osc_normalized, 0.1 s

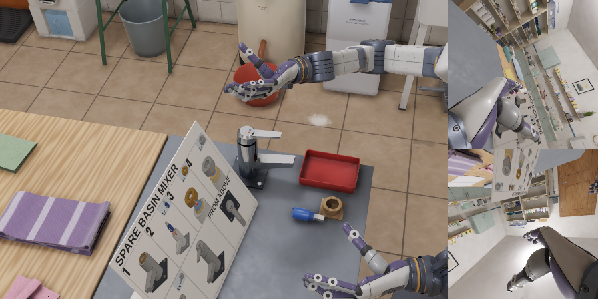R 639 -234 395, 81 -15 56, 35 90 -27, 96, tips 15 -12 123, 21 106 124, 4 106 125, -13 107 122, -28 104 102. L 520 233 337, 72 -67 15, -69 -70 18, 96, tips 15 12 123, 21 -106 124, 4 -106 125, -13 -107 122, -28 -104 102. Camera 685 781 1218, 0 -68 -73, -99 8 -7

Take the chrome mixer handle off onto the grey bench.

[0.035, 0.036, -0.095, 0.055, 0.175, 0.036, -1.00, 0.000, 0.000, 0.000, 0.000, 0.000, 0.000, 0.000, 0.000, 0.000, 0.000, 0.000, 0.000, 0.000, 0.000, 0.000, 0.000, 0.000, 0.000, 0.000, 0.000, 0.000, -1.00, 0.000, 0.000, 0.000, 0.000, 0.000, 0.000, 0.000, 0.000, 0.000, 0.000, 0.000, 0.000, 0.000, 0.000, 0.000]
